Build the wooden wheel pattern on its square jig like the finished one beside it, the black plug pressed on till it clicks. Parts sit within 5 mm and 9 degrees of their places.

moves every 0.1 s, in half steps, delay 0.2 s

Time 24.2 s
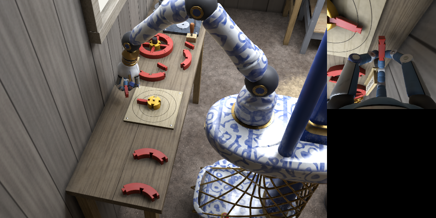C548 R462744497481598507408480534013t500486646i512508647m488507646e530633467

R598494502498534492500
R589502503498532492500
R572508503500526493500
R550512502500518496500
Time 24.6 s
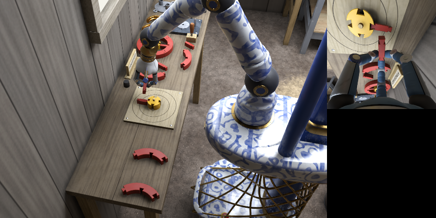C548 R483741497488599509418484556013t500485647i512508647m488507646e541624462

R530512501499512497500
R515510502499506497500
R506508501
hold
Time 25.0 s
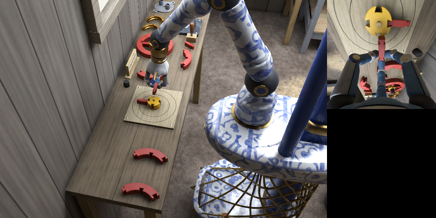C548 R493744497491599510425486565013t500486647i512508647m488507646e545622461

Rt500506497i494492496m504499498
hold
hold
hold
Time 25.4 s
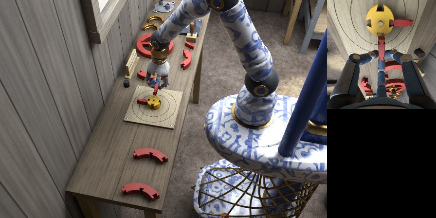C548 R493745498492599510425487565013t500485647i513508647m488507645e544622461

R501502498500500496500
R499504497500500493500
R498506496500500493500m502499499
R499508497500500493500
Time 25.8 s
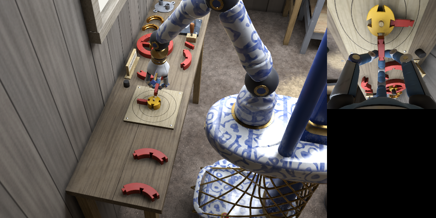C548 R493745497494599510425488565013t500485647i513507647m489507645e544623461

R500510500
R500512500
R502510501
R500506500t500505498i495495497m500500501
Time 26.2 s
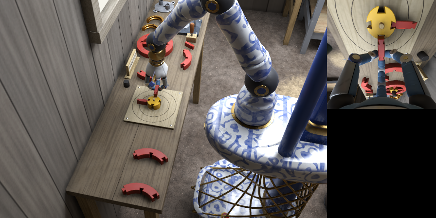C548 R493747497497599510425491565013t500485647i513507647m488507645e541624461

R500502500
hold
R500500500i495494497m501499499
hold
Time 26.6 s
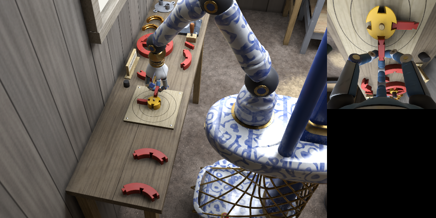C548 R493748497498599510425491565014t500485647i513508647m487507647e540625461

hold
hold
R500510500501502498500
R501522498
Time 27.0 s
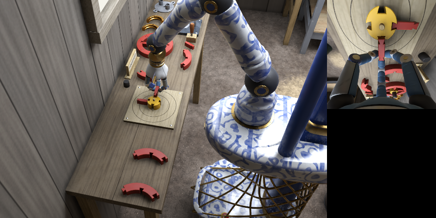C548 R493748497497599510425491565013t500485647i512508647m488507646e540625461

R501526498501504498500
R503522499
R501516498500504500500
R501510498
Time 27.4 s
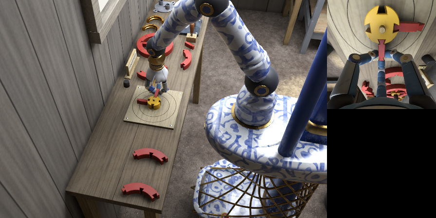C548 R493752497499599511426492567013t500485647i512508647m488507646e537627461

hold
R500502500
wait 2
Rt500506497m502499499
Ri494493496m503498499
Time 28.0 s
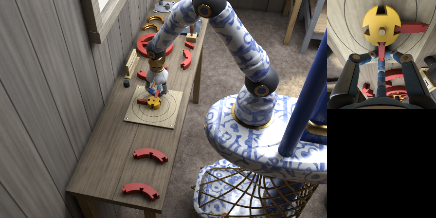C548 R494754497499599511427492568014t500485647i513508647m488507646e535628461

Rt500507497
hold
Rt500505498i496494497m502499499
R500500500t500502499i498498499m501500499
R500498500t500499500i501500500m499500500
Rt500498500i501501500m499501500
R500494500t500498500i502501500m498501500
R499480502t500498500i502501500m497502500
R499468509500494500500t500497500i503501500m497502500
R501464538499476497500t500497500i503501500
R501468570496456495500m498501501
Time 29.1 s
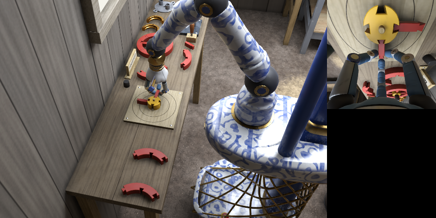C548 R493751497499599511427492568019t500483647i515509647m486508646e537627461

R501478589494446494500
R502488594494442494500
R502496594495440497500m499500500
R501498593495440497500
